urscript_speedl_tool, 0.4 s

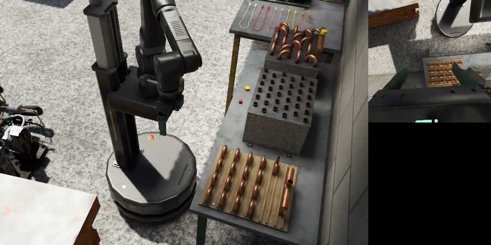R -48 848 802, 0 100 0, 34 0 94, 110. Base. Camera 1254, 0 73 68, 100 0 0

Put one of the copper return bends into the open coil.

speedl(in_tool([0.004, -0.005, 0.000, 0.00, 0.00, 0.00]), a=5)
rq_move(0)
set_base([0.017, 0.015, 0.022])
